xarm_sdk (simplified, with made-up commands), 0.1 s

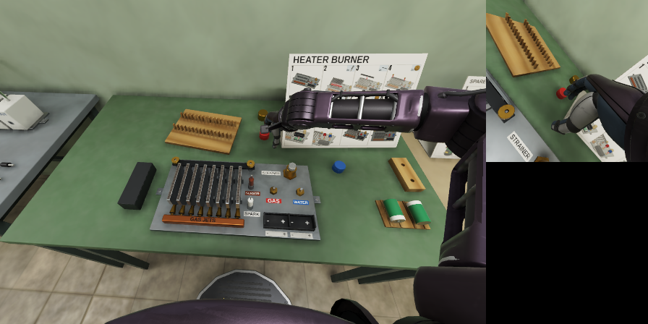R 534 -59 112, 1 2 -100, 96 27 2, 53, tips 13 7 104, 19 72 105, 5 72 105, -9 34 56, -18 33 50. Base. Camera 126 3 533, 59 4 -81, 6 -100 0
arm.set_servo_cartesian([534.5, -59.0, 112.1, 179.1, -1.2, 105.7])
arm.set_gripper_position(554)
arm.move_thumb(12.7, 7.0, 104.4)
arm.move_index(19.4, 72.5, 105.5)
arm.move_middle(5.2, 71.9, 105.5)
arm.move_ring(-8.6, 33.9, 55.5)
arm.move_little(-17.6, 32.9, 50.0)
base.move(0.0, 0.0, 0.0)

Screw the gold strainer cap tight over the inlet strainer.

arm.set_servo_cartesian([534.6, -59.3, 112.0, 179.0, -1.2, 105.7])
arm.set_gripper_position(556)
arm.move_thumb(12.7, 6.6, 104.7)
arm.move_middle(4.7, 72.4, 105.5)
arm.move_ring(-8.7, 34.4, 55.2)
arm.move_little(-17.3, 32.9, 49.9)
base.move(40.1, 22.9, 0.2)
